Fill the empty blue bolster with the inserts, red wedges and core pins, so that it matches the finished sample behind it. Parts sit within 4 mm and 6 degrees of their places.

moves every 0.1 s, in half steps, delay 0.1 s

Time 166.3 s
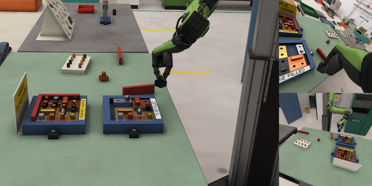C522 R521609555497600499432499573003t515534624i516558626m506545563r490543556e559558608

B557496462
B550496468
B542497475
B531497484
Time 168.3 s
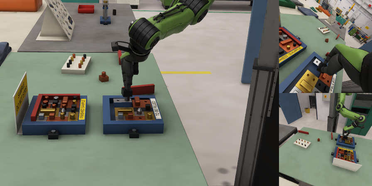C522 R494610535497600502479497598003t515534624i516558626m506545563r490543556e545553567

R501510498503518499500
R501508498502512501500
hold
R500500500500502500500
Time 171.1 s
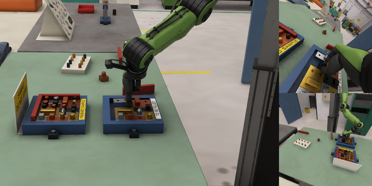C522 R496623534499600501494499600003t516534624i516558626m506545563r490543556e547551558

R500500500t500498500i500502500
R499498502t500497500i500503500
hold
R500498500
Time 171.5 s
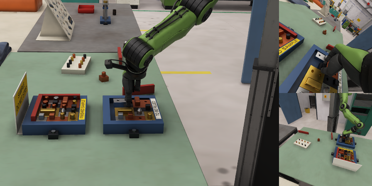C522 R496623534499600501494499600008t516530624i516561626m506545563r490543556e547551558

R500488500500496500500i499502500m500500502r500499502
R499474497500492500500t499500500m500497504r500498506
R500468500500490500500m500500505r500498508
R502466501500488500500m500498506r500498506
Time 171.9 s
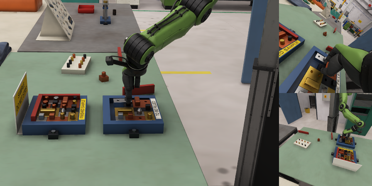C522 R496619533498600501490499599009t515530624i515563626m507543565r490541559e547552560

R502474501500490500500m500500507r500499504
R500484500499494502500r500500503
Rm500501504r500500502
hold
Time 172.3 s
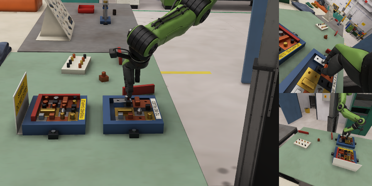C522 R496614534497600501483498599009t515530624i515564626m507543573r490540565e547553564

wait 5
R501498503
hold
hold
R500500500
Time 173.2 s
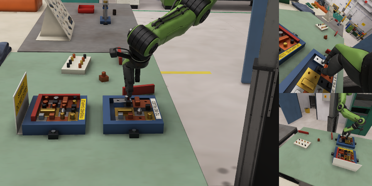C522 R496614534497600501484498599009t515530624i515564626m507543574r490540566e547553565

hold
B500500499
B496500490
B490500473
R501498504500500500500 B484501455
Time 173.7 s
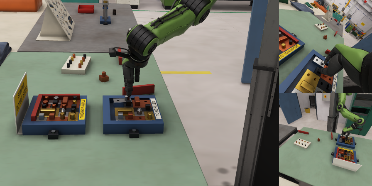C522 R495614537497600502485498599009t515530624i515564626m507543574r490540566e547553566

R499498508 B479501443
R499500508 B477501438
B478501439
B481501445
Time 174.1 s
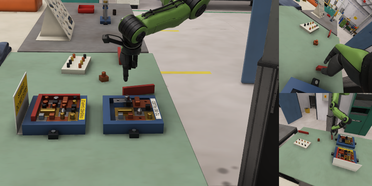C522 R493614573498600502502498600009t515530624i515564626m507543574r490540566e548553589

B485501459
B491500478
R499500496
R500500494
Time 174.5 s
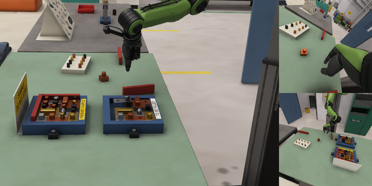C522 R495614593498600502513498599009t515530624i515564626m507543574r490540566e552553607

hold
hold
hold
hold
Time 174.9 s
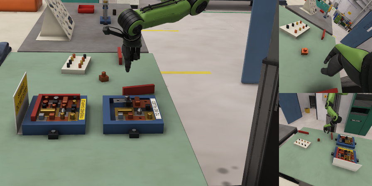C522 R495614592498600502512498599009t515530624i515564626m507543574r490540566e552553607

hold
hold
R486500510498488499500t500497500i500503499
R468500523496474499500t500491500i500509499
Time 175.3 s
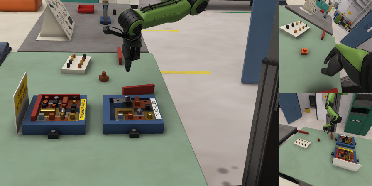C522 R494614592498600502511498599009t515530624i515563626m507543574r490540566e552553607

R454500534496460499500
R445500542498450499500i500506500
R441498540500444500500
R445498535502442501500
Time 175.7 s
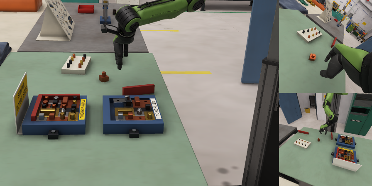C522 R483614600499600500479500598022t515521624i515572625m507544574r490540566e550552614

R451502531504444501500
R458506527506448502500
R469514521504456501500
R478520513502468501500
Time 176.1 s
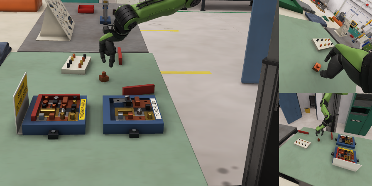C522 R473615606498600503442497581022t515521624i515572625m507544574r490540566e550550624

R488520509500480500500
R494516504499490502500
R499508502499496502500
hold
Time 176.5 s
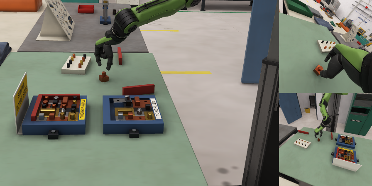C522 R470619608498600503431497572022t515521624i515572625m507544574r490540566e550550626

R501500498500500500500
hold
hold
hold
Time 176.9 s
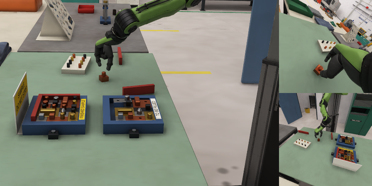C522 R471619608498600502431497572022t515521624i515572625m507544574r490540566e550550626

R502500501
hold
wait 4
R498500499
hold
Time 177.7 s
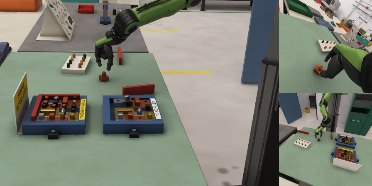C522 R471619608498600502431497572022t515521624i515572625m507544574r490540566e551550626

R501500498
hold
hold
R500512500498502499500t501505500i500497500
R500524500496502499500i500496500
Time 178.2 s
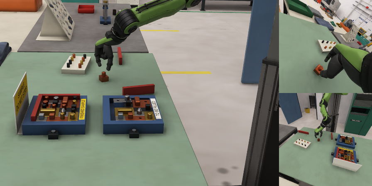C522 R471620608498600502431497572022t515521624i515572625m507544574r490540566e550550626

R499528497496496499500t501505500
R498526499498490499500t500504500i500496500
R500518500498490499500t500504500i500496500
R502510501500492500500i500496500
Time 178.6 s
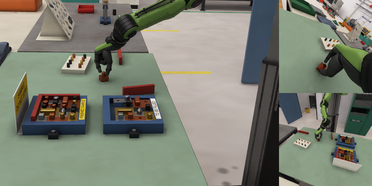C522 R470626608499600500428500570014t515527624i515568625m507544574r490540566e551551623

R502506501t500504500i500496500
Ri500496500
Rt499504500i500496500
Rt499504500i500496500
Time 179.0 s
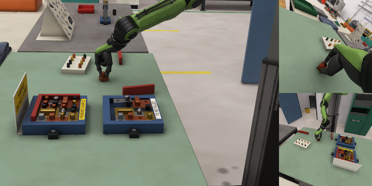C522 R470627608499600500427500568007t515532624i515563625m507544574r490540566e551551624

Rt500504500i500501500
Rt500501499i500497499
Rt501506498i501493498m500500499r500500499
R500500500t501507497i502490497m500500497r500500497
Rt500505498i501494498
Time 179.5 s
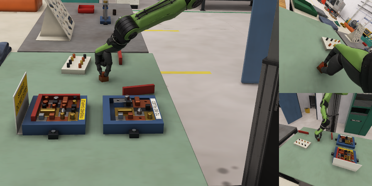C522 R470627608499600500427500568005t515533624i515562625m507544574r490540566e551551624

Rt500504499i500496499m500500497r500500497
Rm500500497r500500497
Rm500500497
R500496500m500500497r500501498
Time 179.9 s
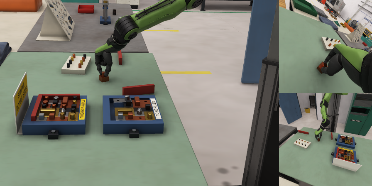C522 R470627608499600500427500568004t515533624i515561625m507544570r490540562e551551624

R501480498502506501500
R501460498504512501500
R501444498506516502500
R508436496506520502500t501505499i501495499m500500499r500501499
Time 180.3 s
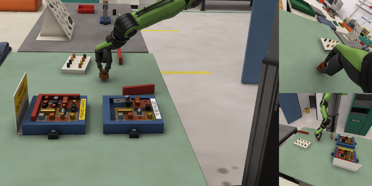C522 R470623608499600501430498571004t515533624i515561625m507544567r490541560e551551625

R523440489504524501500t501507498i501493498m500500498r500501498
R542452483502526501500t501508498i501492498
R561472479499528502500t500509497i501491497m500501497r500501498
R573488475497528501500t501510497i502490497r500501498
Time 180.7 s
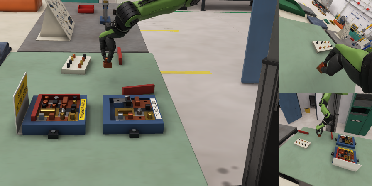C522 R475610606497600505443495582004t515534624i515561625m507544566r490542558e550550627

R580496478498526499500t501511497i502489497
R579498482498524499500m500500499
R569500485497522501500t501511497i501489496
R556500486497518501500
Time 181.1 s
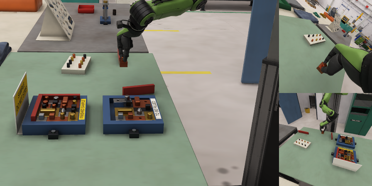C522 R492608601497600504460495592004t515534624i516560626m507545564r490543556e556554628

R538502488498512499500
R524502492498508499500
R510500495
hold
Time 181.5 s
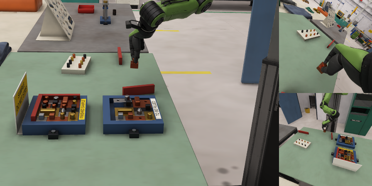C522 R501609599496600502470496595004t515534624i516560625m507545563r490543556e560557629

R501498498501500498500
hold
hold
hold
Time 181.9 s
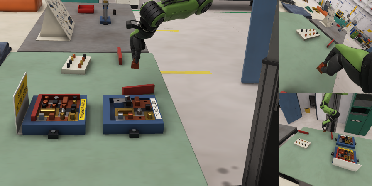C522 R501609599497600503471496595004t515534624i516560625m507545563r490543556e560557628

hold
hold
R501500498
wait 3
B504500504
B515500515
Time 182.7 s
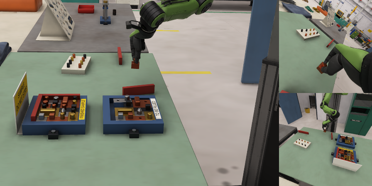C522 R501609599497600503470497595004t515534624i516560625m507545563r490543556e560557628

B530501531
B544502547
R495502485 B551503554
B552503553
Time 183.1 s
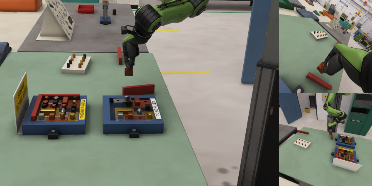C522 R494609572497600502461497592004t515534624i516560625m507545563r490543556e551557611

B548502548
B537502537
B523501524
hold
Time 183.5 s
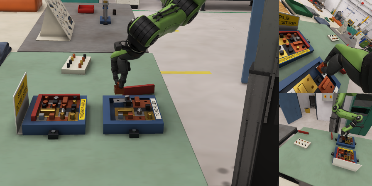C522 R488609535497600502449496586004t515534624i516560625m507545563r490543556e540557580

R502498507
hold
hold
hold
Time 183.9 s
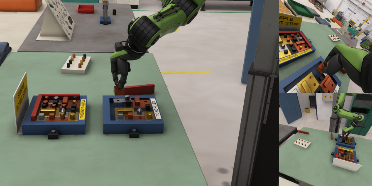C522 R488609535496600502449497586004t515534624i516560625m507545563r490543556e539557576

hold
hold
hold
R499504502500506500500
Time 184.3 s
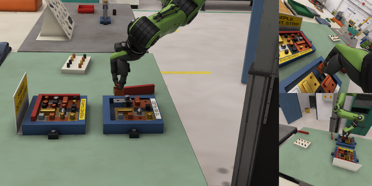C522 R488609534496600502449497586004t515534624i516560625m507545563r490543556e539557576

R498510499500512500500
R497514497500516500500
R496514499503516499500
R498510499501512498500
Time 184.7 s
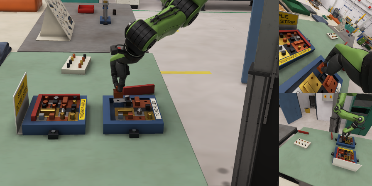C522 R488611534497600502457496590004t515534624i516560625m507545563r490543556e539557574

R500504500500506500500
hold
hold
hold
hold
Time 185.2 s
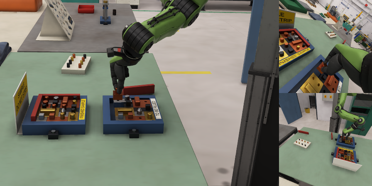C522 R487612534497600503461496592004t515534624i516560625m507545563r490543556e539557571

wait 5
R501498503
hold
hold
hold
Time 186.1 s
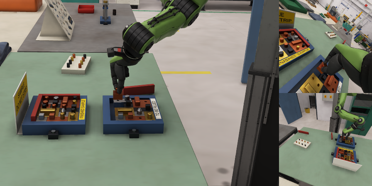C522 R488612535497600503461496592004t515534624i516560625m507545563r490543556e539557571

R498520499498498499500t502512497r500500499
R496542499495494496500
R498540499
R501528498496498499500
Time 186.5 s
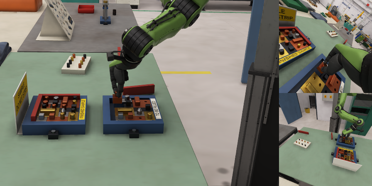C522 R487617534499600502459498591004t515534624i516560625m507545563r490543556e540558571

R503520499
R503516499498500499500
R505510498
R508502495498500499500
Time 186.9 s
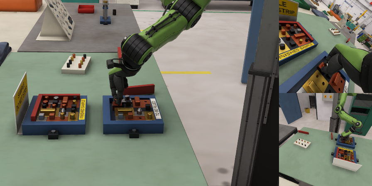C522 R487623534500600500458500591004t516534624i516560625m507545563r490543556e541558570

R509500493
R509498493
R506498494
R503500497500500500500
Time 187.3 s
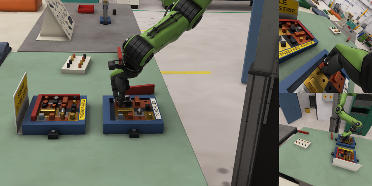C522 R489623533500600498458501591003t516534624i516560625m507545563r490543556e542559570

hold
hold
R500500500t500508497i501491497
R499500502t500503499i500497499
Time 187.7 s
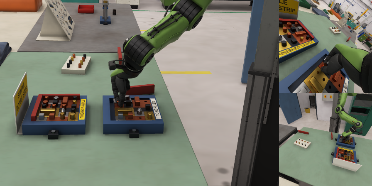C522 R489623533500600498458502591003t516534624i515561625m507545563r490543556e542559570

Rt500499500i500501500
R499498502t500498500i500502500
Rt500498500i500503500
R499500502
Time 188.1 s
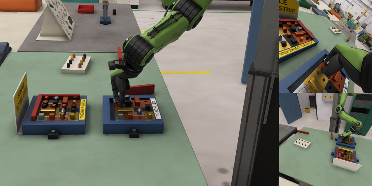C522 R489623533500600498458501591006t516532625i515562625m507545563r490543556e542559570

Rt500499500i499500500
Ri500499500
hold
hold
R500484500502496501500t500496500i500502500m500499503r500499503
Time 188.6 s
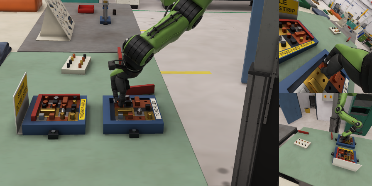C522 R489623533500600499458501591008t516531625i515563625m507545563r490543556e542559570

R501468503502490501500i500503500m500497504r500497506
R507462511501480503500m499499507r500497507
R512460519503474503500m499500504r500498506
R520468528503468503500m500500503r500500505
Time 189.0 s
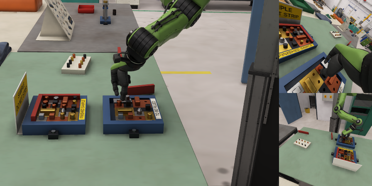C522 R489617535499600500449499586013t515527625i515566625m506543568r490540562e541558575

R524482534503466503500m500500502
R524500534502472501500m500500502
R520514526501482498500m500500502
R512518515m500500502
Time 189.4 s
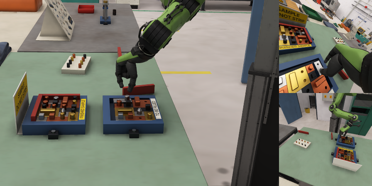C522 R494614542497600501431497572013t516527625i515567625m506543571r490540566e542556589

R504516506m500500502
hold
R502504501500502500500m500501502
R502500501
